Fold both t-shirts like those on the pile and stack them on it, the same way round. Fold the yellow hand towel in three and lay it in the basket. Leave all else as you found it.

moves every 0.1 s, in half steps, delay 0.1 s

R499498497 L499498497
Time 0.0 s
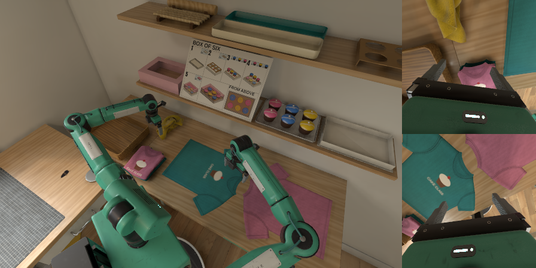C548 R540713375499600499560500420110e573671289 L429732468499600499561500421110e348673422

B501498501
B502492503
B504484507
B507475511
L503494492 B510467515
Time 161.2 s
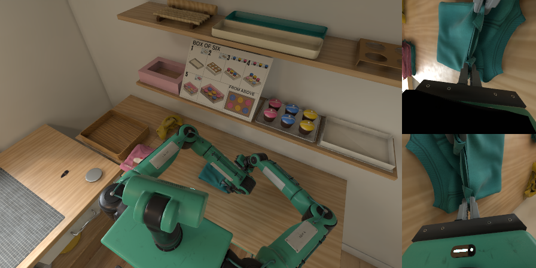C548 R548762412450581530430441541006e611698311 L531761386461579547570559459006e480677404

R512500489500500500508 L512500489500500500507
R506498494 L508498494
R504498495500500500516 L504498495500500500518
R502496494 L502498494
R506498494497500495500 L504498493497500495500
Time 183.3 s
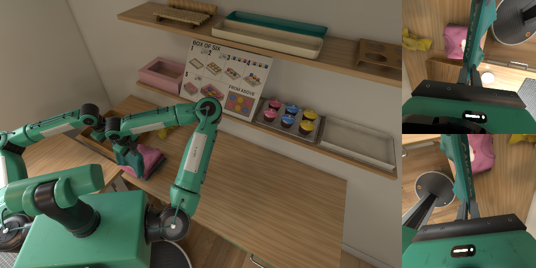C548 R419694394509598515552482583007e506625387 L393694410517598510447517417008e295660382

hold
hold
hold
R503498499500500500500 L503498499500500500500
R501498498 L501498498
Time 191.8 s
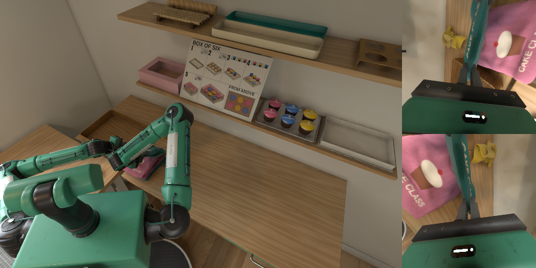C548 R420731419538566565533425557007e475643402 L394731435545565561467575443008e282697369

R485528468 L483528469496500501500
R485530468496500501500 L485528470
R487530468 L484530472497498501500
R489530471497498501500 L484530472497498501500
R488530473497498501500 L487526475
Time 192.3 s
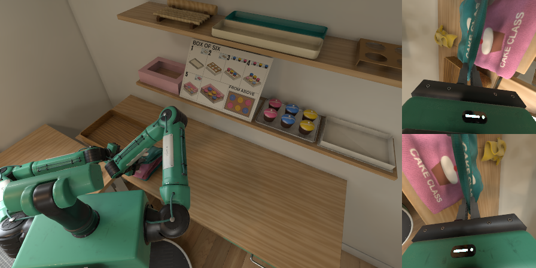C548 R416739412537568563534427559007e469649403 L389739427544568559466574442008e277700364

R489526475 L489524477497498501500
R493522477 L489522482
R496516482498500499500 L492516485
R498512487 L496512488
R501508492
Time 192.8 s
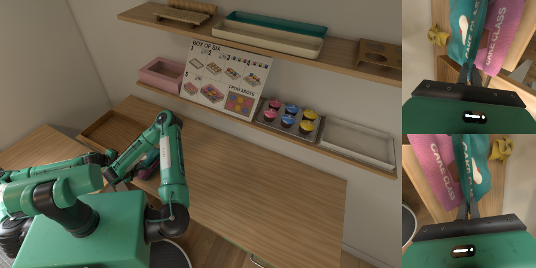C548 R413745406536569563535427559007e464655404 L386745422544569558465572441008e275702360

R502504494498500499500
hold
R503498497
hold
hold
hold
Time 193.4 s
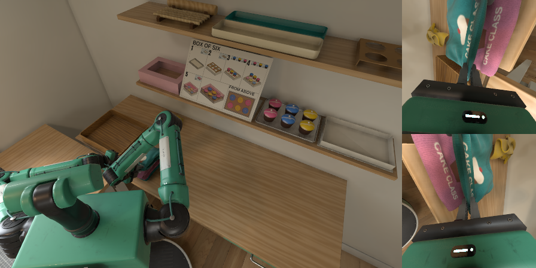C548 R413746406536569562535428560007e463656404 L386746421543569558465572441008e275703359

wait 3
R500504494 L499502497
R499510491501500498500 L496508492
R497512489 L495510490503500499500
R497508489501500498510 L495508490503500499510
R499504489501498498508 L496502492501498498507
R499500491500498500518 L498498493500498500511
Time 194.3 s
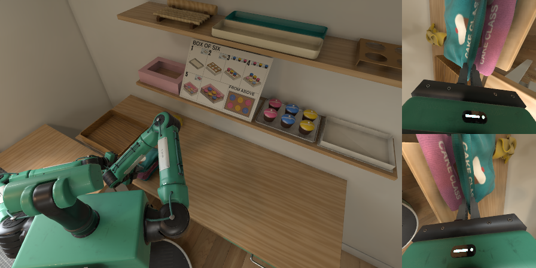C548 R412748404537569563535427559010e461658404 L385748420544568559465573442017e273704357

R499498491500500500500e491496497 L501496492
R499498491500500500515e491496497 L499498491500500500503
R494498485 L494498487498500499500
R491498482497500501500 L492498480497500501500
R488498473495500503500 L488498473495500503500e489486490
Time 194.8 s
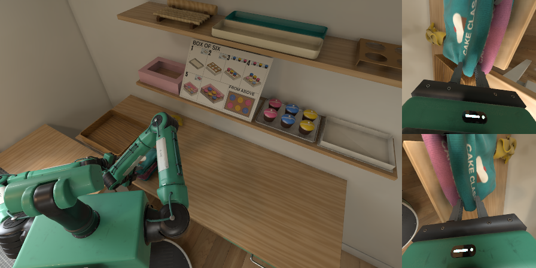C548 R411748402537568563534427559030e458657404 L384748418544568559466573441030e272704356

R484498467494500504500 L486498466494500504500e489482490
R482500465492500504500 L482498467492500504500
R484500467492500506500 L484500465492500506500
R487498475491500508500 L488500473489500507500
R493496483489500507500 L494498481489500507500
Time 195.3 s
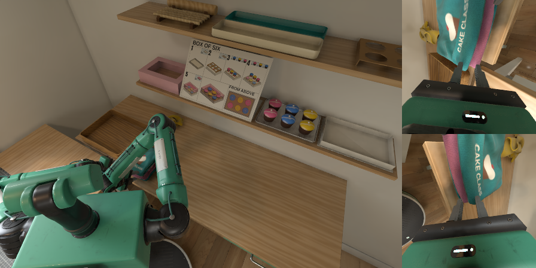C548 R406748394534573559536432563030e455659404 L379748411542573555464569437030e269701352

R500490494485500508500 L500490494487500508500
R504482499482500511500 L504480501482500511500
R508470507479500514500 L508466507479500514500
R511458510474500515500 L512456508474500515500
R513448513471500518500 L513448513471500518500
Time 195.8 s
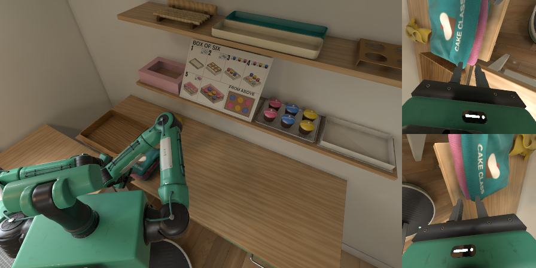C548 R406745393528583548541445572030e466658405 L379745409535583544458556428030e271695358

R513444513471500518500 L515442513468500519500
R513444513473500518500 L515442511471500518500
R511446512475500517500 L513446511474500515500
R509456509479500512500 L510456508479500512500
R506468506485500508500 L508466507484500510500
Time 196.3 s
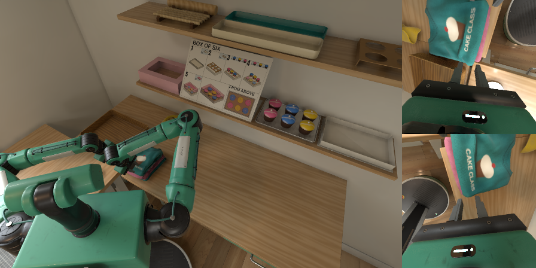C548 R409731397514596525548471583030e489654404 L382731413522595521452529417030e282683372

R503482503492500504500 L503482503
hold
L501498498
R501500496500500500500
R504500501
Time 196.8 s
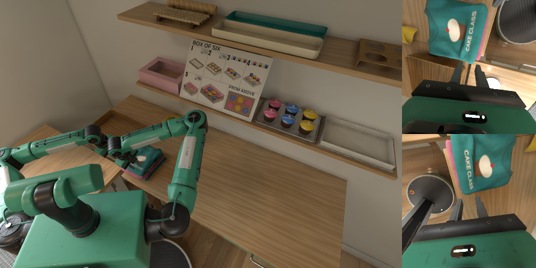C548 R409727399511598518549479585030e494654403 L382727414518597514451521415030e285680376

R513500523500496500500e514498496
R522500549501492498500
R529500571501490498500
R532502580499488497503
R536502590501488496500
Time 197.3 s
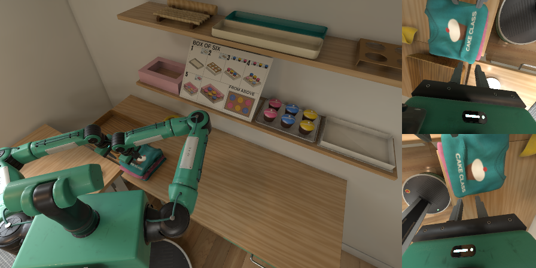C548 R413727408511598518545479587030e498654402 L383727415518597514451521415030e285680376

R537504592501490496500e521508494
R534504594501490496500e518508496
R534504594501490498500e511510497
R532506593501488498500e504514501
R531508590501488496503e501514503
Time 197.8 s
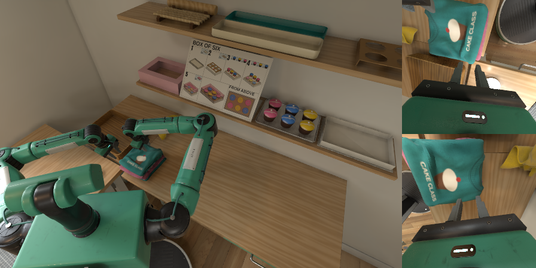C548 R421729432512597519535478591033e504657400 L383727415518597514451521415030e285680376

R525510582501488496500e494514504
R522512575501490498500
R518520567500488500500
R515528564498488499500
R511544563496488499500
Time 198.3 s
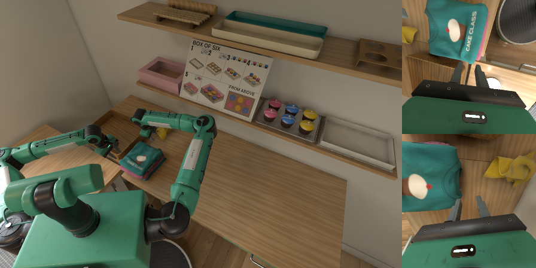C548 R428732454512597520525478594036e504661401 L383727415518597514451521415030e285680376

R509554562496488501503
R506560557496486501500
R505558548496486501504e465540511
R504548537496486501500e467534510
R502534526497488501500e477528507
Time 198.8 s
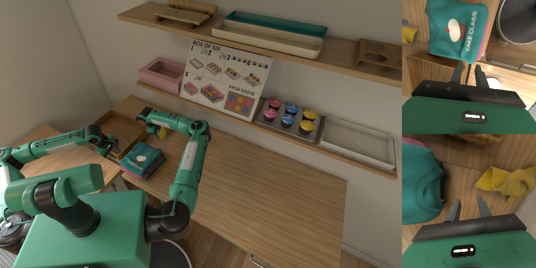C548 R430747469510598516513483598040e497671404 L383727415518597514451521415030e285680376

R500516513e484516505
R502506501500498500500
R501496498
hold
R501500498
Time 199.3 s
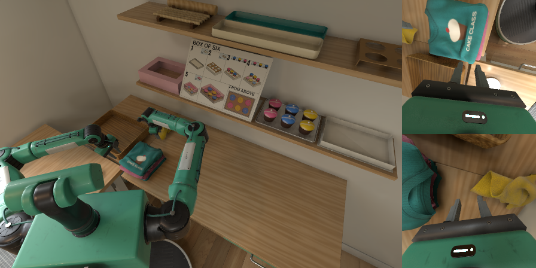C548 R430752473509598515508484598040e494674405 L383727415518597514451521415030e285680376

R503510505499496502500
R504520512496494505500
R507530517496494507500
R508534520496494507497
R509534518496494507500
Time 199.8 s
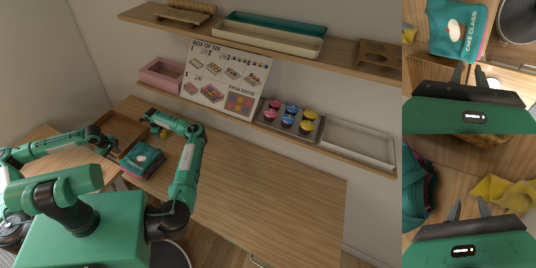C548 R431757476505599513505487599040e493677405 L383727415518597514451521415030e285680376

R508532515496494507500
R506528515496494505500
R504524512
R503520509498498499500
R504520508497498501500
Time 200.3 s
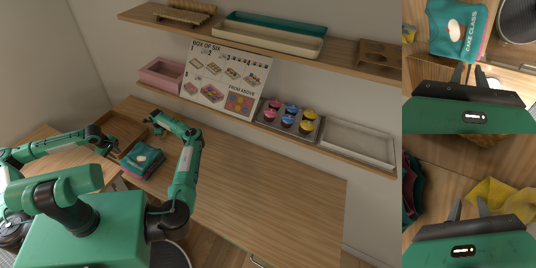C548 R432765480501600509501491600037e490684405 L383727415518597514451521415030e285680376

R502516507497498501500
R501514504
R500512500498500499500
R503510499
R503506499
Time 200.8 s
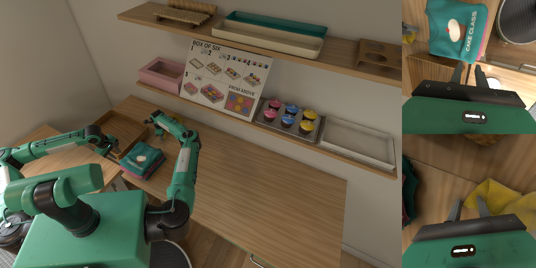C548 R432769482500600507500493600037e486688405 L383727415518597514451521415030e285680376

hold
R501504498
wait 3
R505504497499490502500
R507504498497480501495
R507504498496480501500
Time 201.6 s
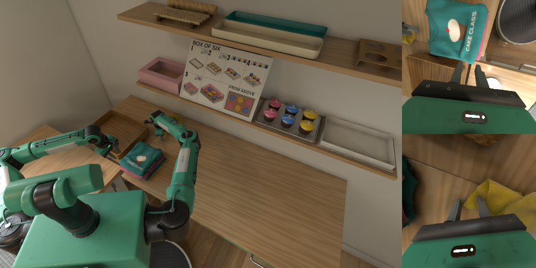C548 R433770482500600507498493600037e486689405 L383727414518597514451521415030e285680376

R503504499496484499494
R500504500498490499500
R499502502498496499495
R501502503
R501502503498500499494
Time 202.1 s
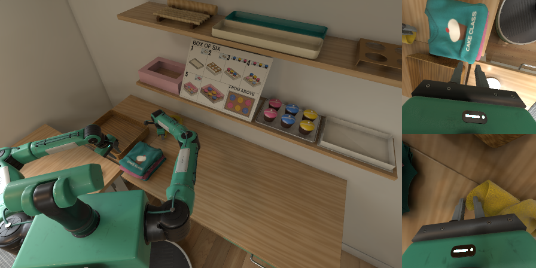C548 R433770483500600505486495599021e484690405 L383727414518597514451521415030e285680376

R501502503
R501502503500500500495
hold
R500502500497500501497
R499504502
